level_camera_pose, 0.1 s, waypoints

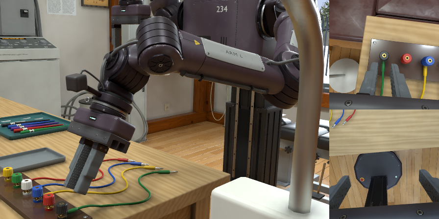R -90 49 1010, 0 100 0, -70 0 72, 110. L -137 242 571, -35 86 -36, -72 0 69, 19. Camera 1151, 0 20 98, 100 -2 0
R478512502500600500430500572110 L466560393465586464428500569019

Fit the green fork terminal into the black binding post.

R478512503 L467553394465587464429500570019
